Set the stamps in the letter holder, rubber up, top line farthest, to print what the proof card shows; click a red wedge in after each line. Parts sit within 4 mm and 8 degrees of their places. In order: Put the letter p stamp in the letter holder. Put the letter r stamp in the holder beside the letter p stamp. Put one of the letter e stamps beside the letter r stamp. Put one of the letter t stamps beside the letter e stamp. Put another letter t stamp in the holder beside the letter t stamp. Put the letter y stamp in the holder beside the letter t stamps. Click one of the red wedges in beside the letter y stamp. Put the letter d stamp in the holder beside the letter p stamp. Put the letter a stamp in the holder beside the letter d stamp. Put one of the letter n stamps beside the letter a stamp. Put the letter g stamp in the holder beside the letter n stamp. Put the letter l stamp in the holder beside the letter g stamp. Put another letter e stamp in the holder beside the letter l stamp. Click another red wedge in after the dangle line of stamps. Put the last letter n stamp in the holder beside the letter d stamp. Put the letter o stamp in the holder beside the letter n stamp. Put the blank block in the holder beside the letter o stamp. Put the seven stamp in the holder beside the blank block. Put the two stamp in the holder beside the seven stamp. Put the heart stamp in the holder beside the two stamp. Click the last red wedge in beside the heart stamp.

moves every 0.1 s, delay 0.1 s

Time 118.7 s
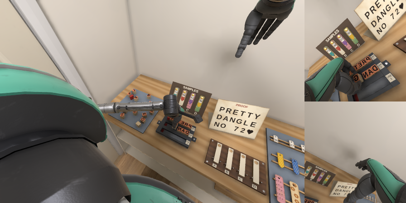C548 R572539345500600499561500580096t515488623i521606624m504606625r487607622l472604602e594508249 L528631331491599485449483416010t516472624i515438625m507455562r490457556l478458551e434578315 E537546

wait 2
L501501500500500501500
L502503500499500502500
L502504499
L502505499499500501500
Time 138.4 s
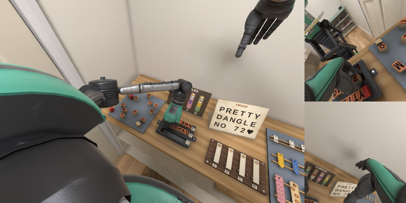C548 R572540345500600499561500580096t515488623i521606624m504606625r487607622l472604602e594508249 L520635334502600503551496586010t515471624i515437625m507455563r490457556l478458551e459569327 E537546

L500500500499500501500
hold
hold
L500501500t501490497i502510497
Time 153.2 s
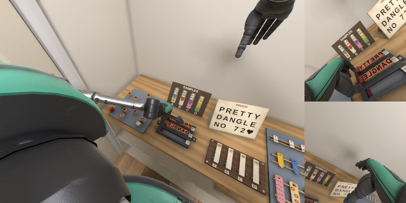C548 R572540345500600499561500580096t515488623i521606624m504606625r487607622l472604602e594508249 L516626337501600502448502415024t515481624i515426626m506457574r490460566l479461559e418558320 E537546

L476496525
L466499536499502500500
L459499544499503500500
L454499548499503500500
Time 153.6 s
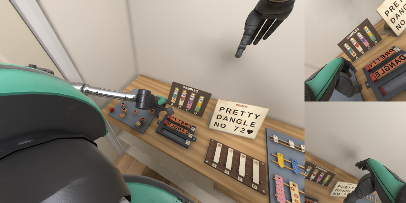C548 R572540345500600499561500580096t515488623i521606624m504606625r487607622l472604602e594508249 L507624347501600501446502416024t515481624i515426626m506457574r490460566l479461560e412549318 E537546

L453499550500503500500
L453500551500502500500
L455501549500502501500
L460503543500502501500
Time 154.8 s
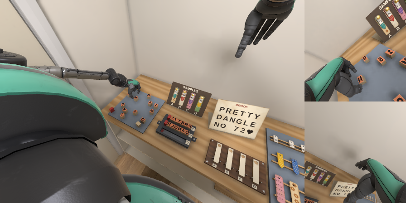C548 R572540345500600499561500580096t515488623i521606624m504606625r487607622l472604602e594508249 L471630386500600500440500420024t515481624i515426626m506457574r490460566l479461560e405537315 E537546

hold
L500500500
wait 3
L500504499t500495500i500505500
L500508499
L500511499i500506500
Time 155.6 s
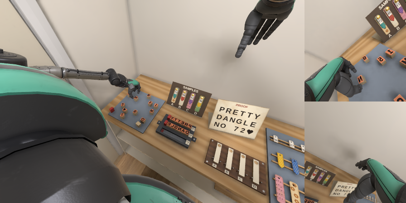C548 R572540345500600499561500580096t515488623i521606624m504606625r487607622l472604602e594508249 L471630385500600500440500420023t515480624i515427626m507457574r490460566l479461560e405538315 E537546

L500510500t500496500i500506500
L500509500i500506500
L500507500t500496500i500506500
L500505500t500496500i500506500
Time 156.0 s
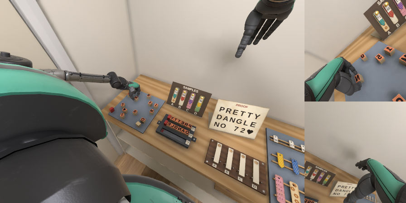C548 R572540345500600499561500580096t515488623i521606624m504606625r487607622l472604602e594508249 L471635385500600500440500420013t515474624i515435626m507457574r490460566l479461560e406540315 E537546

L500503500t500501500i500502499
Lt500495499i501507498m500500499r500500499l500500499
Lt501489497i502511496m500500497r500500497l500500497
Lt501484496i502513496l501500497
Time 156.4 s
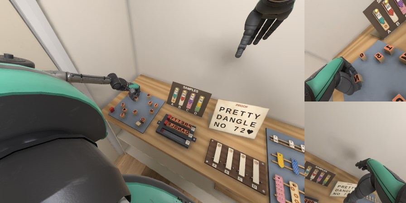C548 R572540345500600499561500580096t515488623i521606624m504606625r487607622l472604602e594508249 L471636385500600500440500420012t515474624i515438625m507457574r490460566l479461559e407541316 E537546

L500499500m500500497r500500497
L500496500i502513496m500500497r500500497l501499497
L500492500m500500497r500500497
L500485500m500500497r500500497l500500498
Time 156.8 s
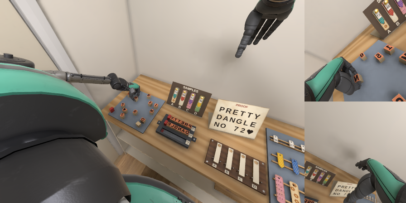C548 R572540345500600499561500580096t515488623i521606624m504606625r487607622l472604602e594508249 L471636385500600500440500420010t515473624i515439625m507456570r490460562l479461556e407541316 E537546

L500478499m500500497r500500497l500500498
L502476497
L505478494499500501500m500500497r500499498l500499498
L514485485
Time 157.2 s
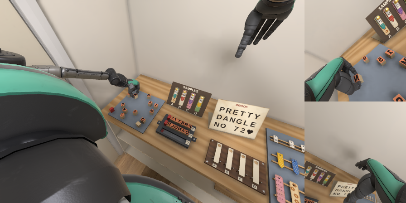C548 R572540345500600499561500580096t515488623i521606624m504606625r487607622l472604602e594508249 L471628385500600500440500420010t515473624i515439625m507456566r491460559l479460553e405536314 E537546

L523493475498499501500
L533499464497498501500t502486496m500499498r499499499l500499499
L541500456497498502500
L544500452497498502500
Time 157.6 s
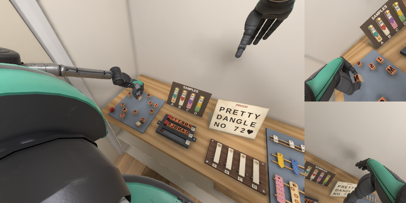C548 R572540345500600499561500580096t515488623i521606624m504606625r487607622l472604602e594508249 L481624375499600498441497419010t515472624i515439625m507456564r490459557l479459551e405535314 E537546

L545499451497498502500r500499499
L545499451497498502500e516525511
L544500451497498502500
L544500452497498502500
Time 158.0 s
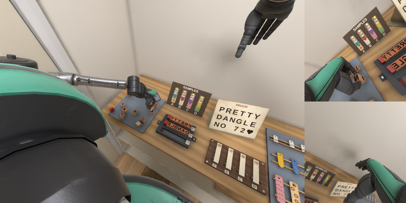C548 R572539345500600499561500580096t515488623i521606624m504606625r487607622l472604602e594508249 L500624354496600493444492417010t515472624i515439625m507455563r490458556l478459551e409544318 E537546

L544500451497498502500
L545500451497499502500
L544502452497499502500e546539507
L541505456497498502500e547535503
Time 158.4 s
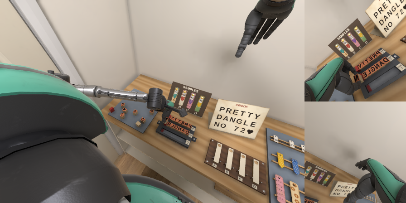C548 R572539345500600499561500580096t515488623i521606624m504606625r487607622l472604602e594508249 L519624333493599489447487416010t515472624i515439625m507455563r490458556l478459551e423560322 E537546

L536508463497498502500e544530499
L526511474
L517512483
L508511492
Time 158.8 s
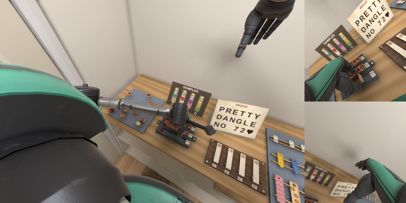C548 R572539345500600499561500580096t515488623i521606624m504606625r487607622l472604602e594508249 L534627317491598485449483416010t515472624i515439625m507455563r490458556l478459551e441573322 E537546

L503508497
L501504499
hold
hold
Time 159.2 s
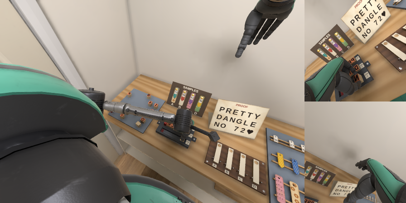C548 R572539345500600499561500580096t515488623i521606624m504606625r487607622l472604602e594508249 L536630314491598485449483416010t515472624i515439625m507455563r490458556l478459551e444576321 E537546

L500500500
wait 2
L500500500
L501502500501499500500
L501504500502499499500
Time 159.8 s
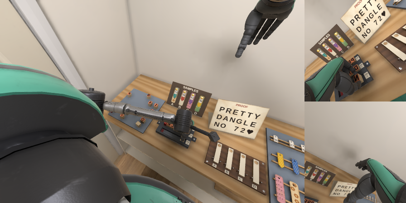C548 R572539345500600499561500580096t515488623i521606624m504606625r487607622l472604602e594508249 L536631314491599485449483416010t515472624i515439625m507455563r490458556l478459551e444576321 E537546

L501505499
L501505499
L502504500501500500500
L502503501502500499500
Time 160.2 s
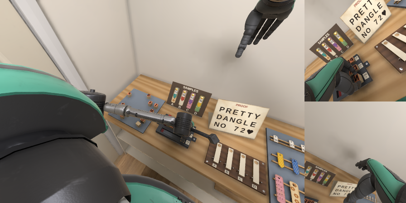C548 R572539345500600499561500580096t515488623i521606624m504606625r487607622l472604602e594508249 L537633314492599487450485415010t515472624i515439625m507455563r490458556l478459551e444577320 E537546

L501503499504500497500
L500503497506500496500
L499504496507500495500
L499505496508500495500
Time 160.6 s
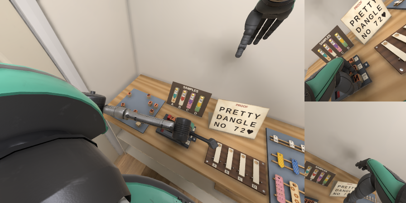C548 R572539345500600499561500580096t515488623i521606624m504606625r487607622l472604602e594508249 L538634314496600494449493414011t515473624i515439625m507455563r490458556l478459551e444578319 E537546

L499504497507500496500
L500502497504500498500
hold
hold
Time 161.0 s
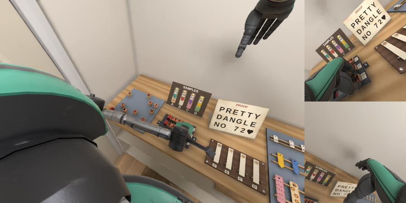C548 R572539345500600499561500580096t515488623i521606624m504606625r487607622l472604602e594508249 L537636313501600502449502414011t515472624i515439625m507455563r490458556l478459551e442579317 E537546

L500501500t501488497i502512496r500499500
Lt500495499i501505499
L500501500t500501500i500499500r500501500
Lt500501500i500499500r500501500
Lt500502500i500498500
L500500500t500502500i500498500
L499498499t500504500i499495500m500500501
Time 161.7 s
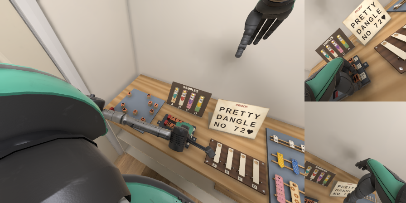C548 R572539345500600499561500580096t515488623i521606624m504606625r487607622l472604602e594508249 L537636313501600502449502414014t515475624i515437626m507455563r490458556l478459551e442579317 E537546

L499497499t500508500i499487500m500500502r500502503l501502502
L499495499t500505500i500489500m500501507r500501506l500502505
L500492499t500502500m500502508l500501504
L500486500i500493500m499501507r500500503l500500502
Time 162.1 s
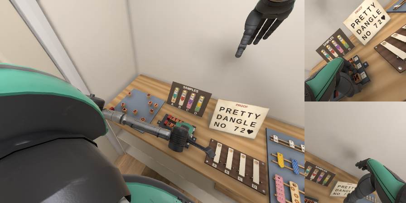C548 R572539345500600499561500580096t515488623i521606624m504606625r487607622l472604602e594508249 L537635312501600502449502414023t515481624i515430625m507456566r490460559l479460553e442579317 E537546

L500480501i500495500m499500504r500500502l500500503e501493506
L498477501500498500500i500499500m500499503r500500502e500493507
L494479503500495499500i500502500r500500502l500500503
L483487509499487498500i500503500m500500501r500500502
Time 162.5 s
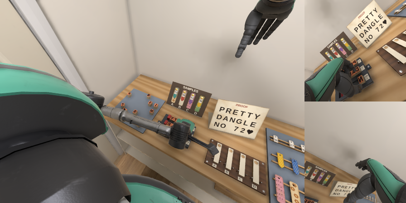C548 R572540345500600499561500580096t515488623i521606624m504606625r487607622l472604602e594508249 L537627313501600502450502414026t515481624i515423625m506457573r490460563l478461557e442577319 E537546

L472493516498478496500r500500502l501500501
L460498522497469495500l501500501
L451500527498462494500e470490494
L446500529499458493500e470487494
